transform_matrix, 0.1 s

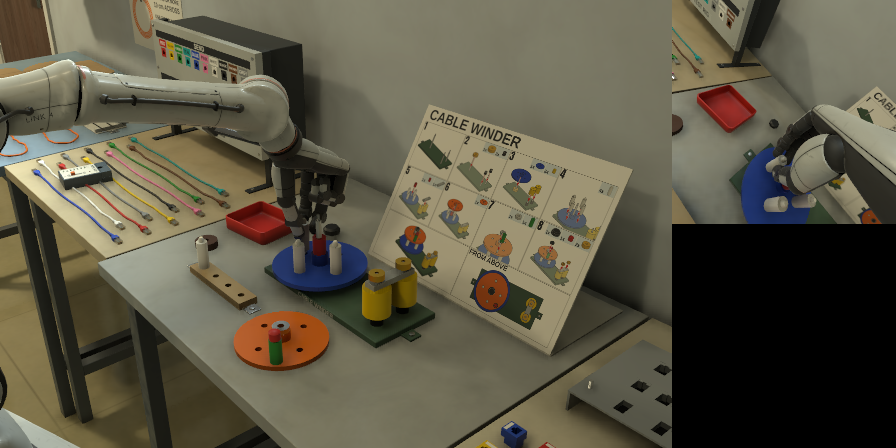R 644 -176 92, 0 0 -100, 100 0 0, 10, tips 21 49 176, 34 81 178, 9 79 178, -14 61 79, -31 60 72. Base. Camera -357 -873 700, 76 48 -45, 52 -85 -2
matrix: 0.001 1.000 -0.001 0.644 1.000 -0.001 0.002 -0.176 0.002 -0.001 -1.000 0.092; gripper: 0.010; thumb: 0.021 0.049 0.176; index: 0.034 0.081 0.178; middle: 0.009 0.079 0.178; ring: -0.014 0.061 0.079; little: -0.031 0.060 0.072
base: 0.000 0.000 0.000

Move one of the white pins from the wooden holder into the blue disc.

matrix: 0.001 1.000 -0.001 0.644 1.000 -0.001 0.002 -0.175 0.002 -0.001 -1.000 0.090; gripper: 0.000; thumb: 0.021 0.059 0.173; index: 0.032 0.075 0.176; middle: 0.008 0.075 0.176; ring: -0.014 0.062 0.079; little: -0.030 0.059 0.073
